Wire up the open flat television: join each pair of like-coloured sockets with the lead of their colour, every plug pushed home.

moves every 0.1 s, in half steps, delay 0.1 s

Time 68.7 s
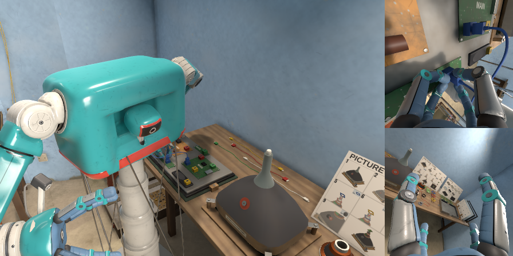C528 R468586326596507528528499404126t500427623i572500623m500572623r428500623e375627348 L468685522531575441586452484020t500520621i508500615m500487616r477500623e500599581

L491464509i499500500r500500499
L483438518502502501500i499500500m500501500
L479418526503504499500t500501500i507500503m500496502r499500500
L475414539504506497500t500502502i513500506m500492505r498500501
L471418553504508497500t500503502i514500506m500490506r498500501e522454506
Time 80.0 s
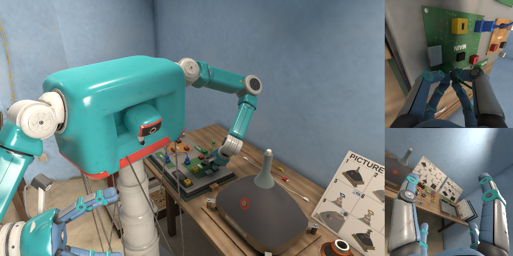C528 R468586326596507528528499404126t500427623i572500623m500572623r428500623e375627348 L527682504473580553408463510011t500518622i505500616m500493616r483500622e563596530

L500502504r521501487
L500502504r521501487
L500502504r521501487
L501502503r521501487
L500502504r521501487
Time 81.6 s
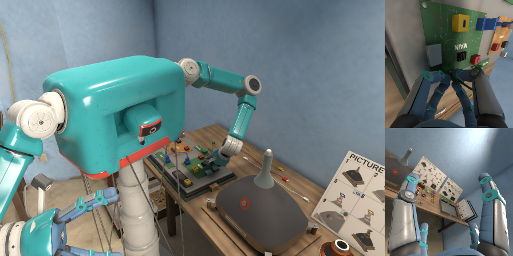C528 R468586326596507528528499404126t500427623i572500623m500572623r428500623e375627348 L527683505473580553408463510011t500517622i505500616m500494616r484500622e563597530

L502500501r521502488
Lt500482490i490500493m500512492r525502484
L501500498t500478487i486500489m500516488r529502479
L499500497t500475484i482500485m500519484r532502475
L496500498t500473482i479500482m500522481r536502470
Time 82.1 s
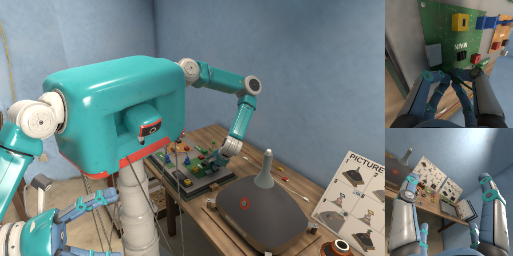C528 R468586326596507528528499404126t500427623i572500623m500572623r428500623e375627348 L527684505474580554408462512011t500518622i505500616m500494616r484500622e563597530

Lt500471478i477500478m500525477r539502464
L498502499i476500476m500526475r540501461
L502502501r540501461
L502502501m500526476r540501461
L500504500r540501461
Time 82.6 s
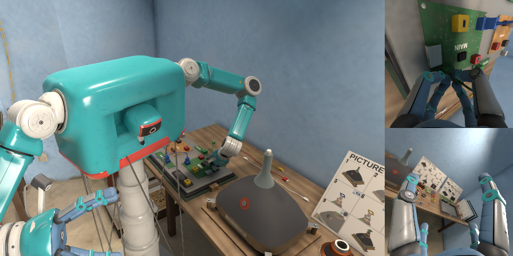C528 R468586325596507528528499404126t500427623i572500623m500572623r428500623e375627348 L527684505474580554408462512008t500516621i504500615m500494615r483500622e563597530

L500504500500502500500r540501461
Lr540501461
hold
hold
L499504502498502499500
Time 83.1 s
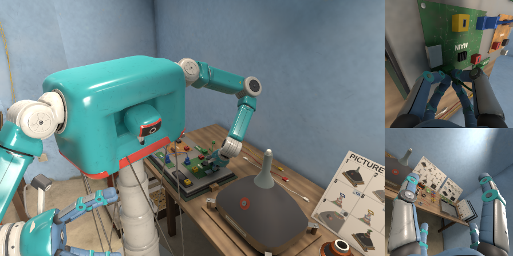C528 R468586325596507528528499404126t500427623i572500623m500572623r428500623e375627348 L527684505474580554408462512008t500516621i504500615m500494615r483500622e563598529

L499508502497504501500
L499512502496506503500
L498514504496506503500
L498512504496506503500
L498514504495506502500
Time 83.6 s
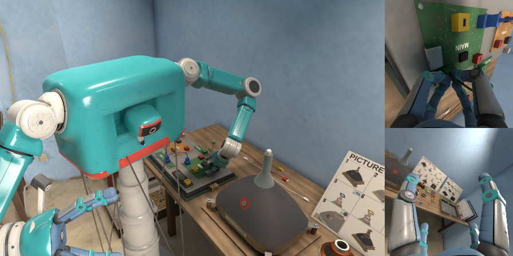C528 R467586325596507528528499404126t500427623i572500623m500572623r428500623e375627348 L527685505475580554410460517008t500516621i504500615m500494615r483500622e563599529

L498516504t500472478r541500462
L500518504
hold
L500516504
L500510504
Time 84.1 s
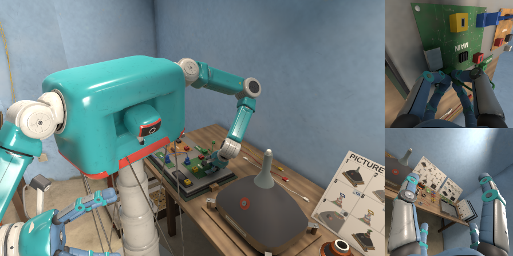C528 R467586325596507528528499404126t500427623i572500623m500572623r428500623e375627348 L526686505475580554411460519008t500515620i504500615m500494615r482500622e563599529

L501504503
hold
L501504503
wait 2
L500498500500500500500
hold
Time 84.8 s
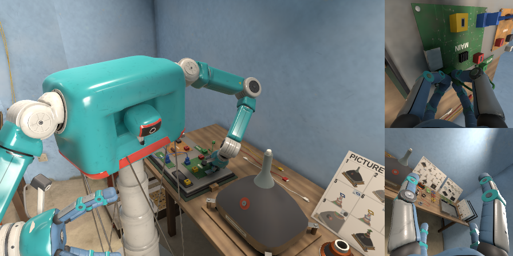C528 R467586325596507528528499404126t500427623i572500623m500572623r428500623e375627348 L526685505476581554410460520008t500515620i504500615m500494615r482500622e563599529

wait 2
L500498500
hold
Li477500476
Li478500476m500525476
Lt500479487i483500485m500518485r533500476
Lt500493497i496500496m500504496r511500495
Lt500501500i503500500m500497500r499500500
Lt500502499i505500500m500495500r498500500
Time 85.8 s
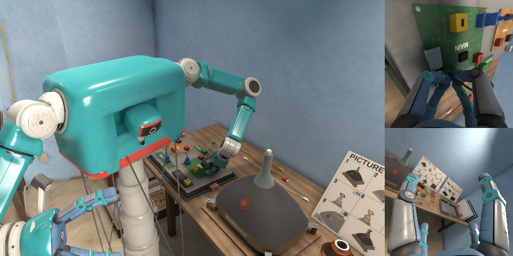C528 R468586325596507528528499404126t500427623i572500623m500572623r428500623e375627348 L527685505476581554410460520011t500517621i505500615m500492616r481500622e563598529

Lt500503500i505500501m500495501r498500500
Lt500504500i507500501m500494501r496500500
Lt500508501i514500505m500488504r493500500
Lt500510502i515500506m500487505r493500500
Lt500506502i514500506m500488506r496500501
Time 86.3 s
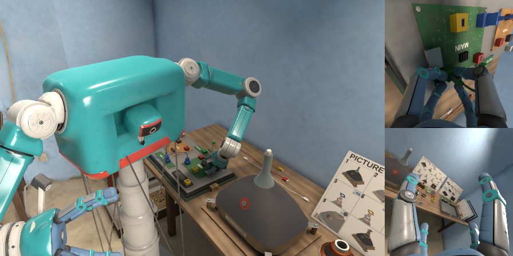C528 R468586326596507528528499404126t500427623i572500623m500572623r428500623e375627348 L526685505476581554410460520032t500525622i516500618m500481619r474500622e563599529

Lt500502502i513500506m500492504
L501494498t500499501i514500505
L503474493t500499500i515500505
L506450487i515500504
L501428487498504508500i504500501m500499500
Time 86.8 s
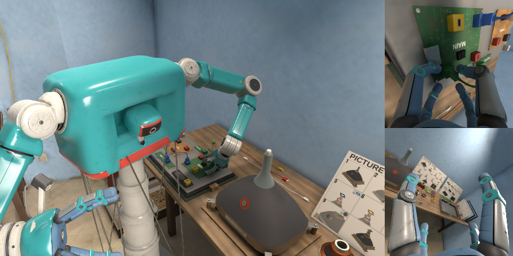C528 R468586326596507528528499404126t500427623i572500623m500572623r428500623e375627348 L527680504476581553410460520041t500527623i531500625m500473623r473500623e564595530

L502428492498512519500i497500499
L515468505498524528500i495500498
L535508519497532534500i496500499
L561516524495534533500
L580508527495536531500
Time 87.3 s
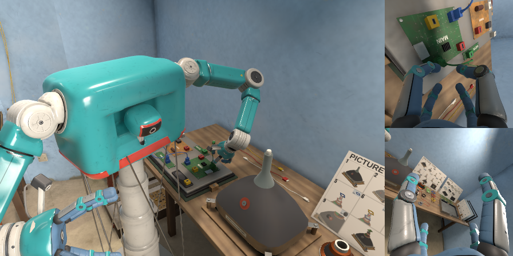C528 R468586326596507528528499404126t500427623i572500623m500572623r428500623e375627348 L535673506468575557430440539041t500527623i528500623m500472623r473500623e565589531

L571504531494538532500
L553504538493538534500
L536506546492540536500
L524506549492540536500
L516506551492540536500
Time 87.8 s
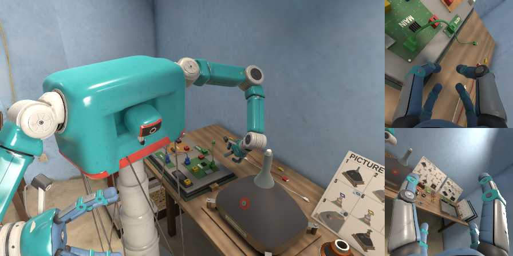C528 R468586326596507528528499404126t500427623i572500623m500572623r428500623e375627348 L549675517466569564471427563041t500527623i528500624m500472623r473500623e564587533

L511508552490540535500
L508508554490540535500
L505506555492540536500
L501506555492540536500
L498504556492538536500
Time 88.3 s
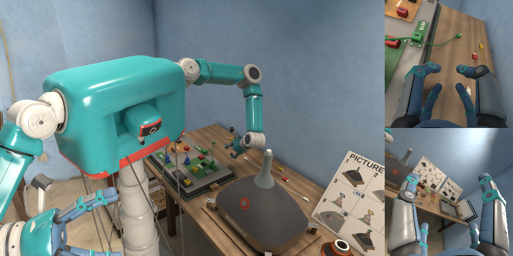C528 R468586326596507528528499404126t500427623i572500623m500572623r428500623e375627348 L551677532469563571521432570041t500527623i528500624m500472623r473500623e563586538

L496502556492538536500
L496502556492538536500
L496502556491538538500e497486512
L494500555491538538500e494490513
L491498553491538538500e492490516
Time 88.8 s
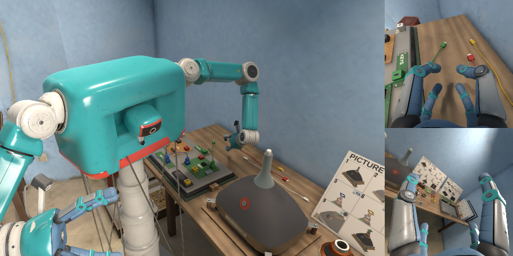C528 R468586325596507528528499404126t500427623i572500623m500572623r428500623e375627348 L550678547474559576566453558041t500527623i528500624m500472623r473500623e561583542

L485498550494538537500
L482498549494538537500
L480498548494538537500
L476500546494538537500
L475500544494538537500
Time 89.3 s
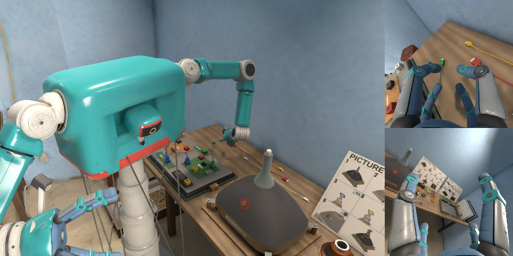C528 R468586326596507528528499404126t500427623i572500623m500572623r428500623e375627348 L545678561482556581594485531041t500527623i528500624m500472623r473500623e558581547

L473500538496540536500
L470502535498540537500
L465506532498538537500
L462510529497538534500
L460512523497540534500
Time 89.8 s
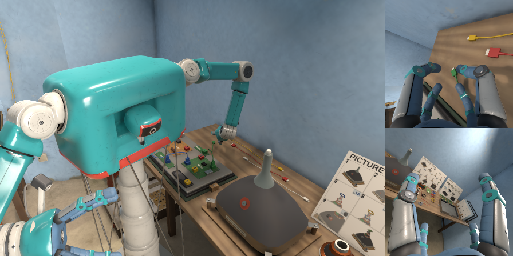C528 R468586326596507528528499404126t500427623i572500623m500572623r428500623e375627348 L537680570494555584598520494041t500527623i528500624m500472623r473500623e557584549

L462514520499540535500
L470518512499540535500
L479522508500542533500
L489526504501542531500
L496526500503542528500
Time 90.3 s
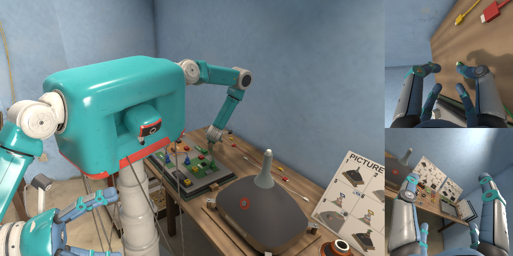C528 R468586326596507528528499404126t500427623i572500623m500572623r428500623e375627348 L530686574509555583576550458041t500527623i528500624m500472623r473500623e556593546

L501522498501534521500
L502516496501524516500
hold
hold
hold
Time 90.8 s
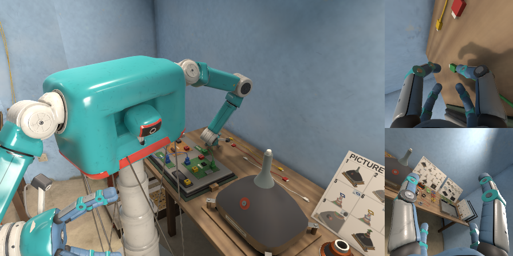C528 R468586326596507528528499404126t500427623i572500623m500572623r428500623e375627348 L530690573518556581560559446041t500527623i528500624m500472623r473500623e556598544

hold
L500504513
L500510529
L500514538
L505516537
L504516529
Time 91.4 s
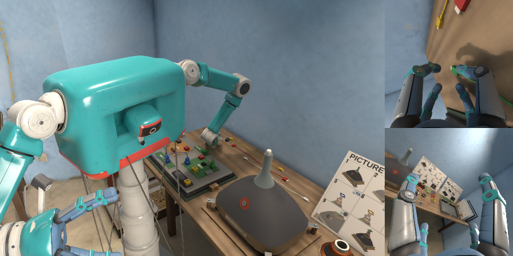C528 R468586326596507528528499404126t500427623i572500623m500572623r428500623e375627348 L531692579518556581561559446041t500527623i528500624m500472623r473500623e554599546

L503514517
L501508507
hold
hold
Lt500497500i495500499m500504500r503500500
Lt500489500i487500499m500512500r511500500
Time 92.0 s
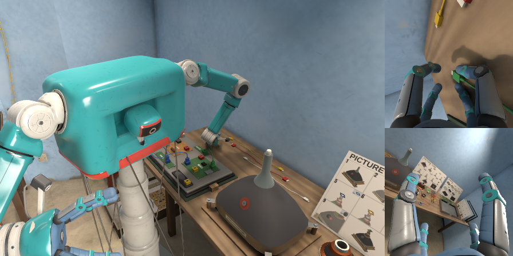C528 R468586325596507528528499404126t500427623i572500623m500572623r428500623e375627348 L531694582517556581560559446040t500526623i528500624m500472623r475500623e554600546

L502504501r511500500
Lt500489500i488500500m500512500r510500500
Lt500495497i492500496m500508496r509500495
Lt500482488i477500483m500524483r528500480
Lt500472477i467500467m500534467r540500462
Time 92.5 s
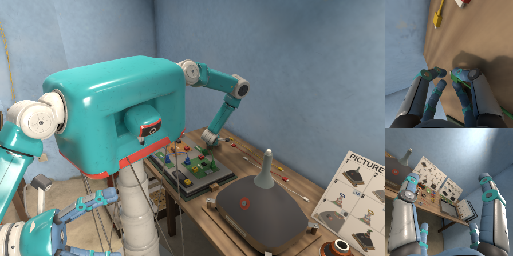C528 R468586325596507528528499404126t500427623i572500623m500572623r428500623e375627348 L531695582518556581561559446018t500518624i512500621m500487621r482500624e553600546

Lt500475482i477500480m500524479r534500472
Lt500483489i489500493m500512492r527500481
L499500502t500489494i496500498m500505498r521500487
L499504502
L500506500i495500497m500506496
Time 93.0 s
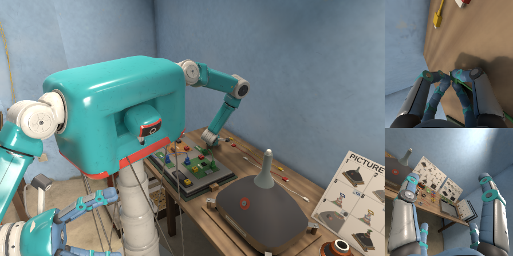C528 R468586326596507528528499404126t500427623i572500623m500572623r428500623e375627348 L531695583518556581561559446010t500517621i506500616m500494616r483500622e553601546

L500506500t500483491i490500493m500511492r525500484
Lt500479487i485500489m500515488r528500479
Lt500476485i482500486m500519485r531500476
Lt500473481i479500482m500522481r534500470
Lt500471478i477500478m500524477r537500465
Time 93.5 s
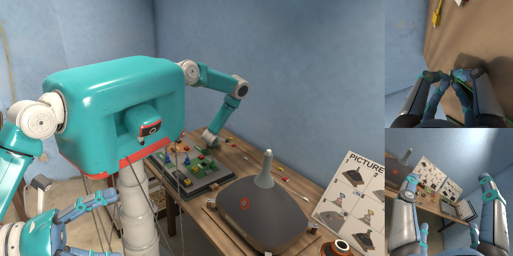C528 R467586325596507528528499404126t500427623i572500623m500572623r428500623e375627348 L531696582517556581560559446010t500518622i505500615m500494616r485500622e553601546

Lt500470478i475500477m500525476r538500463
Lt500471478i476500477
hold
hold
L497478501497498496500
L494452499494498495500
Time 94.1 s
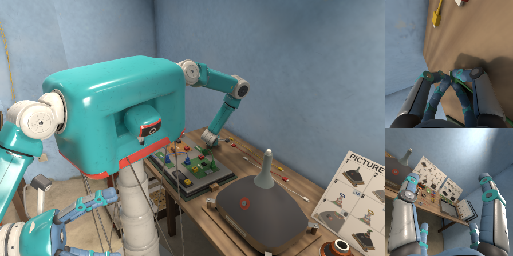C528 R468586325596507528528499404126t500427623i572500623m500572623r428500623e375627348 L531695582517556581560559446009t500517621i504500615m500495615r484500622e554599547

L485444489478494490500t500474481i478500480m500523479r537501466
L477452474462490482500t500479487i484500487m500517487r532501475
L471464467454486481500t500484492i491500494m500511493r525501483
L470476464453484482500t500488495i496500498m500505497r520501488
L474480461452484484500r520501488
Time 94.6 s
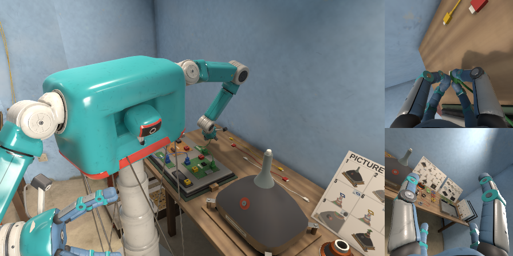C528 R468586326596507528528499404126t500427623i572500623m500572623r428500623e375627348 L526684576520575563572532439010t500517621i505500615m500494616r484500622e551581557

L475482459452484484500i495500497r520501488
L473482459453482487500
L475482459452482489500t500486492m500507495r519501488
L478482457452480489500r519501488
L477482454451480491500r519501488
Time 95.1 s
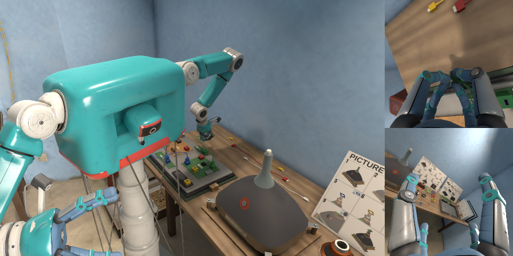C528 R468586326596507528528499404126t500427623i572500623m500572623r428500623e375627348 L519680564523593528584495446012t500518622i505500616m500493617r484500622e545570563

L479480455451480492500t500486493m500507496r520502488
L482480454450480494500r520502488
L484482455450480499500r520502488
L486486458451480501500r520502488
L490494464453480502500r520502488
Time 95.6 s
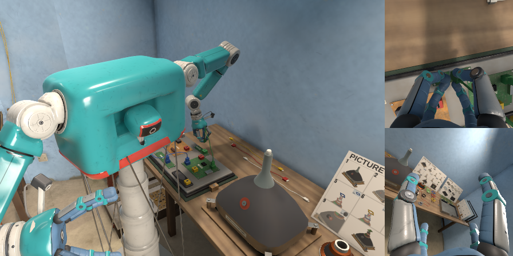C528 R468586326596507528528499404126t500427623i572500623m500572623r428500623e375627348 L514675550526596488591471471012t500518622i505500616m500493617r484500622e541566566

L491500472452480504500r520502488
L494506484460484506500r520502488e501526503
L497510492472490507500r520502488e503526499
L500506496485494504500r520502488
L498500499r520502488
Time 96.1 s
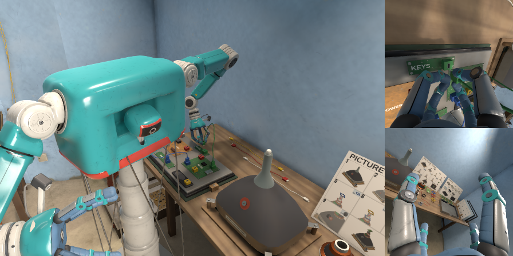C528 R468586326596507528528499404126t500427623i572500623m500572623r428500623e375627348 L512677544526588460595470495012t500518622i505500616m500493617r484500622e541571566

Lr520502488
Lr520502488
Lr520503488
Lr520503488
L502500501r520503488
L504504502496500498500r520503488
